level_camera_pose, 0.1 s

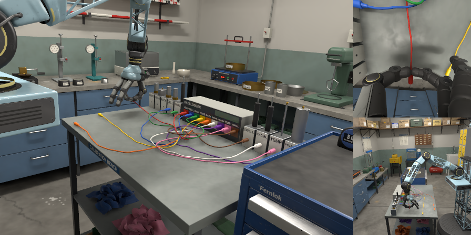R -200 326 1302, -5 100 -6, -70 -8 -71, 0, tips 0 -14 158, 30 101 173, 0 7 161, -30 99 174. Base. Camera 1242, 2 29 96, 100 -6 0
R450581575495600494430492429000t500500500i500500500m500500500r500500500 B500500500

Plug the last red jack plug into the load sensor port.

R451580576493600494414491450000t500503498i500501499m500495497r500502499
